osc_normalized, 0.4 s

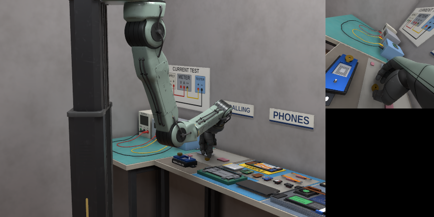R 335 478 38, -1 3 -100, -28 96 3, 30, tips 19 32 149, 30 81 150, 8 81 150, -14 48 79. Base. Camera 185 -1596 578, -3 99 -16, 100 3 -1

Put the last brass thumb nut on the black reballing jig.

[0.006, -0.001, -0.101, 0.000, 0.000, 0.000, 0.48, 0.000, 0.000, 0.000, 0.000, 0.000, 0.000, 0.000, 0.000, 0.000, 0.000, 0.000, 0.000, 0.000, 0.000, 0.000]
